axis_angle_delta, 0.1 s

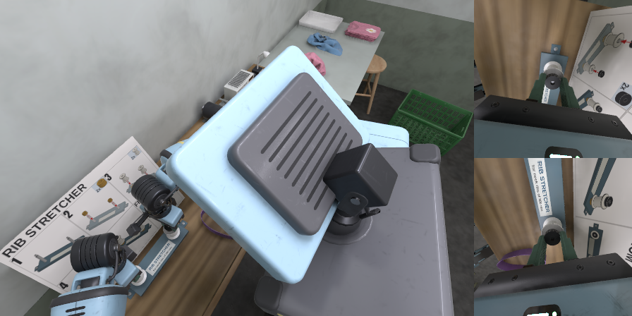R 511 36 90, 1 0 -100, 100 -5 1, 28. L 534 199 92, 0 -1 -100, 98 -21 0, 29. Base. Camera 206 223 827, 23 -55 -80, -92 -39 0

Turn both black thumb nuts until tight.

right position: 0.0 0.0 0.0; rotation: 0.02 -0.01 -1.00 26.1; gripper: 0.0
left rotation: 0.00 0.00 -1.00 25.9; gripper: 0.0
base: 0.0 0.0 0.0
